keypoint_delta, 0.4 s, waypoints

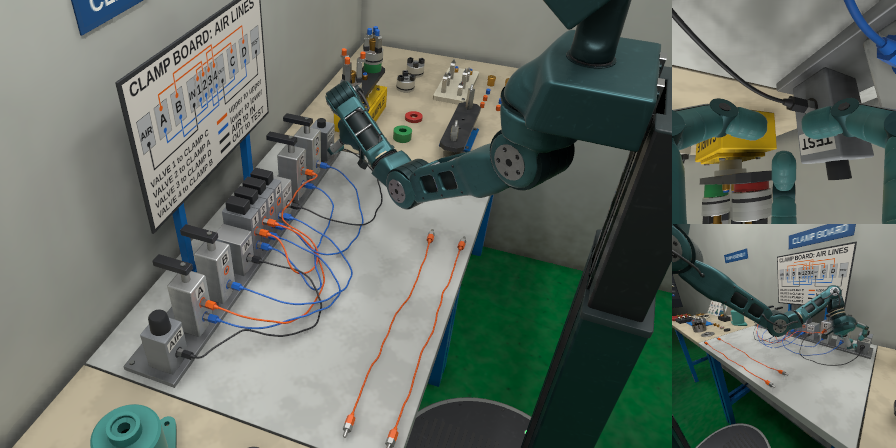R 32 890 1407, -22 75 62, -90 -40 17, 29, tips 0 -22 136, 20 11 137, -20 11 137. Base. Camera 973, 0 64 77, 100 0 0

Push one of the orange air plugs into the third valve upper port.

R500397501495497500503501499t500499500i500500500m500500500 B500500500
